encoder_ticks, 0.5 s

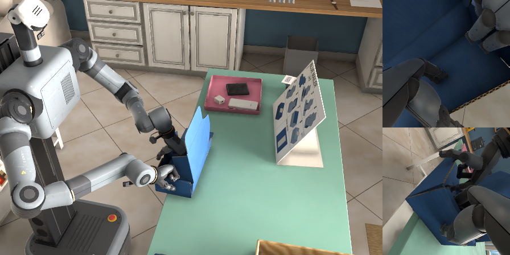R joints 37 58 -57 111 67 -35 -44, 570 -89 829, 47 5 -88, 1 100 7, 4, tips 16 44 121, 25 64 123, 6 64 124, -14 43 56. L joints 31 23 -45 103 23 -97 58, 520 50 818, -33 -1 -94, -94 -6 33, 92, tips 17 5 122, 29 -103 125, 6 -104 125, -13 -40 66. Torso joints 633. Base. Camera 912 -1077 1985, -20 74 -64, 97 25 -2
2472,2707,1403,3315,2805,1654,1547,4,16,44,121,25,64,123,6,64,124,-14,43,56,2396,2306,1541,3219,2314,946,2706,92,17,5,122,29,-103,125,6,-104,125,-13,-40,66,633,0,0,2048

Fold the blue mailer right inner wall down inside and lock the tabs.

2481,2687,1396,3303,2783,1639,1569,0,16,45,121,25,62,123,6,63,124,-13,43,56,2396,2297,1546,3182,2351,948,2691,95,18,5,123,29,-103,125,6,-112,125,-13,-40,67,631,0,0,2047
